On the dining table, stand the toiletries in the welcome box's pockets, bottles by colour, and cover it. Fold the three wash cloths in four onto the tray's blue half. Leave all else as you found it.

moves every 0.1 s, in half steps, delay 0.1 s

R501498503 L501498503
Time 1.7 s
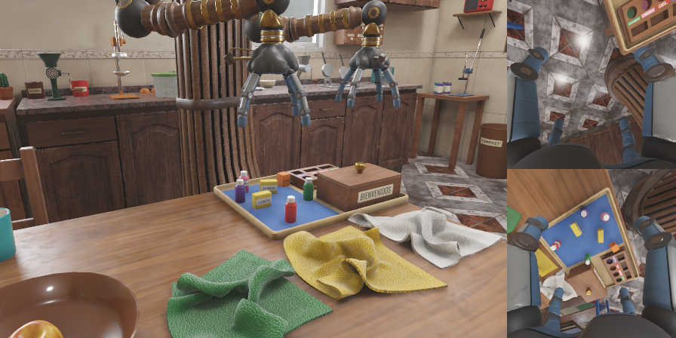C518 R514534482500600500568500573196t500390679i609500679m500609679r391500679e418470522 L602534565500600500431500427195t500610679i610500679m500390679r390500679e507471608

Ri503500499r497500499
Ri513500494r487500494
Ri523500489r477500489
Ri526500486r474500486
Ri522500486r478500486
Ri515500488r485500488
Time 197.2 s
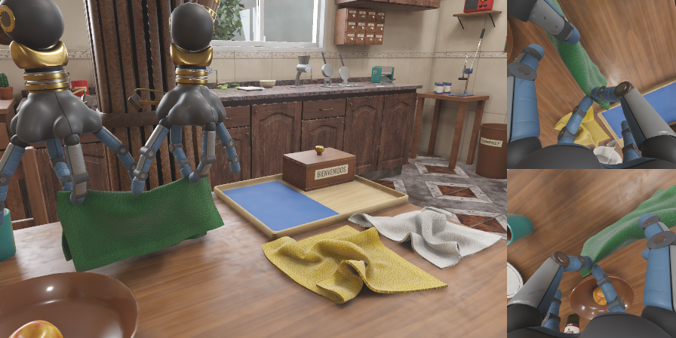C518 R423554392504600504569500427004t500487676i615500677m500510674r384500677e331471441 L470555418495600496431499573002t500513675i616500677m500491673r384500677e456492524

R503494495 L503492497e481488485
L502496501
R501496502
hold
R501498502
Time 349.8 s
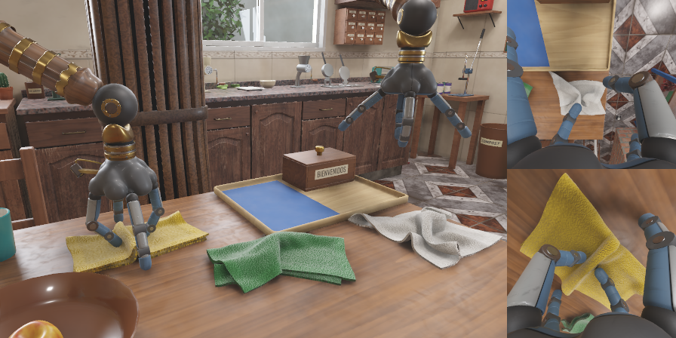C518 R435590419499600499585501553029t500473675i615500677m500522674r385500677e351458414 L596546469499600500528501596065t500542679i646500657m500457679r354500658e591433565

hold
Rt500504499m500494498
Ri499500500r501500500
R499502502m500497499
Rt500502500m500497499
R498502501t500502500m500497499
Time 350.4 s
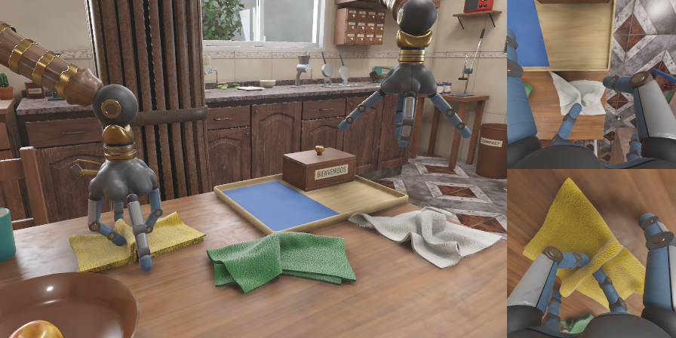C518 R435590419499600500585501553015t500480673i615500677m500514672r385500677e351458414 L596546469499600500528501596065t500542679i646500657m500457679r354500658e591433565

Rt500502500m500497499
Rt500502500m500497499
Rt500502500m500496499
Rt500502500
Rt500503500
Rm500496498
R500504500t500503499m500495498
Rt500503499
hold
R498504501t500503499
R498500501m500495497
R498496501
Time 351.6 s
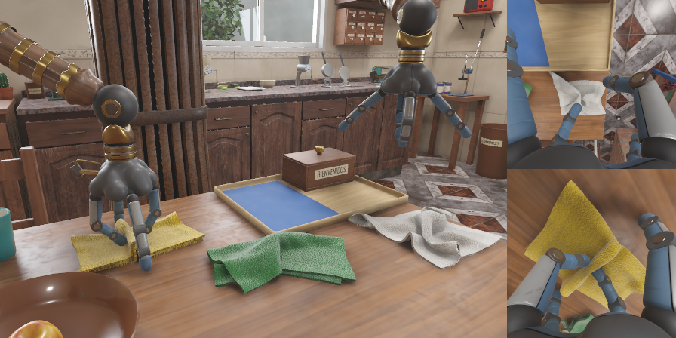C518 R435590419499600499585501553010t500483674i615500677m500512673r385500677e351459414 L596546469499600499528501596065t500542679i646500657m500457679r354500658e591433565

R498490501m500494497
R498482501
R498474499t500503499
R498470501t500504499
R498468501
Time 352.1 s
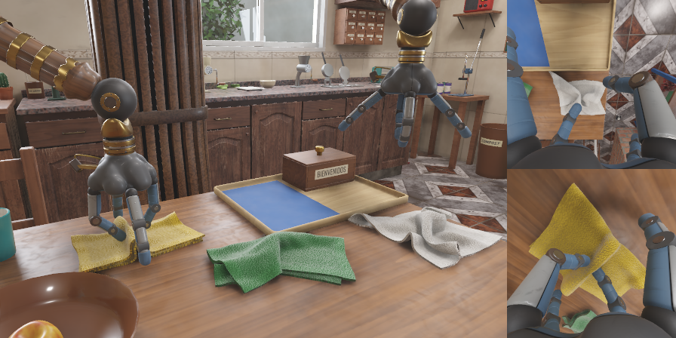C518 R435586419500600500585501553010t500483674i615500677m500512673r385500677e350457413 L596546469499600500528501596065t500542679i646500657m500457679r354500658e591433565

R498468499m500494497
R498468499t500504498m500493497
R499468502
R499468502t500505498m500492496
R499468504
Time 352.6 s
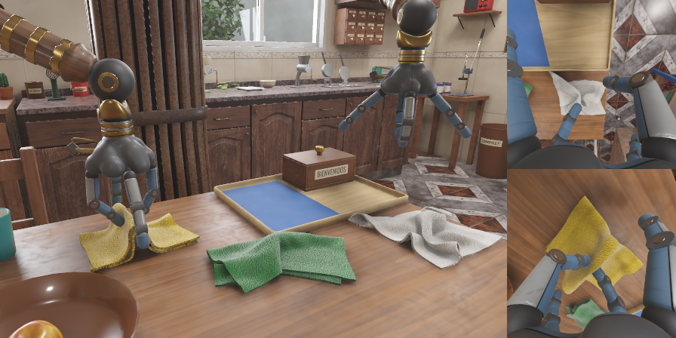C518 R435578419500600499585500553009t500483675i615500677m500512674r385500677e347452411 L596546469499600500528501596065t500542679i646500657m500457679r354500658e591433565

R501466504
R503464505t500506497
R504460507502502499500m500492495
R506458508
R510458511
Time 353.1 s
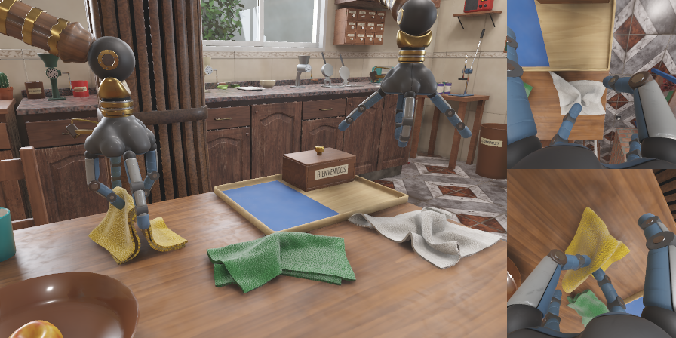C518 R436567420500600500585499552008t500484675i615500677m500512674r385500677e344447408 L596546469499600500528501596065t500542679i646500657m500457679r354500658e591433565

R511458511500502500500
R515462514
R520466518500502500500
R531472523
R540480527
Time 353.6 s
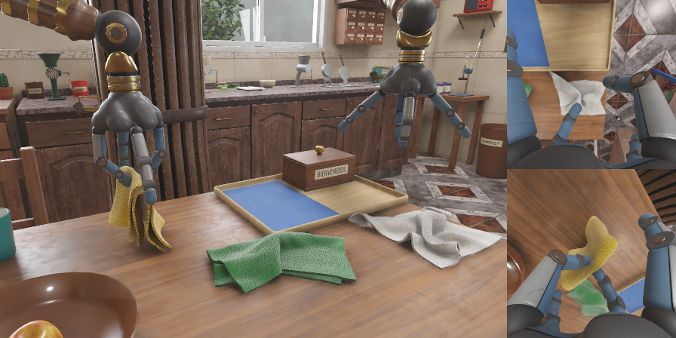C518 R441557423500600500586499551008t500484675i615500677m500512674r385500677e345446407 L596546469499600500528501596065t500542679i646500657m500457679r354500658e591433565

R543490532
R545496533500502500500
R547500533
R547500533
R545500533
